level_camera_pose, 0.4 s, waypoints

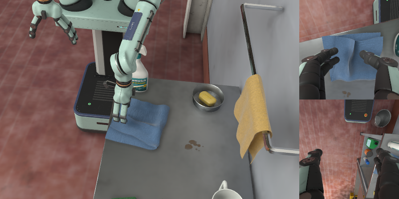R -366 885 1078, 0 100 0, 100 0 -9, 152, tips 0 -92 177, 15 90 178, -15 90 178. L -52 1073 830, 0 100 -1, 24 1 97, 61, tips 0 43 177, 15 -41 178, -15 -41 178. Camera 2033, 4 77 64, 100 -5 0
R408721519500600500600500491152t500500500i500500500m500500500 L487768457500600499524501597061t500500500i500500500m500500500

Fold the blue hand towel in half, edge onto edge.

R409721519 L486780458500600497523503597062i500499500m500499500
